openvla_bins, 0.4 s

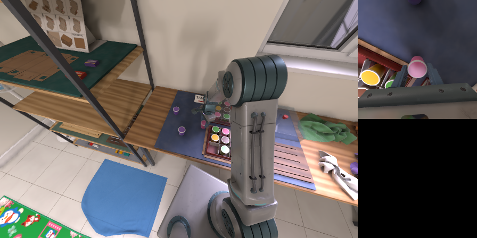R 168 24 788, 0 59 81, -33 -76 55, 45. Base. Camera 724, 0 -59 -81

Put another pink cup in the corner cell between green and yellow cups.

135 127 80 128 123 121 99 128 128 128
